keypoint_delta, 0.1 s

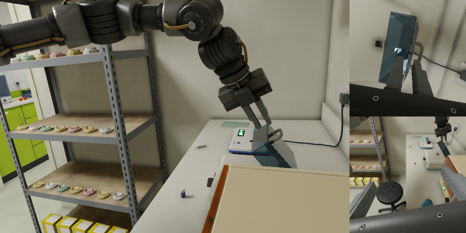R -326 -23 42, 35 30 89, 93 -23 -29, 110. L 198 188 549, 48 87 9, 85 -43 -31, 16. Camera 433, -3 27 96, 100 10 0

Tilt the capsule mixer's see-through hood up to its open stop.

R501500500499500501499500500 L460521513499501499499501499
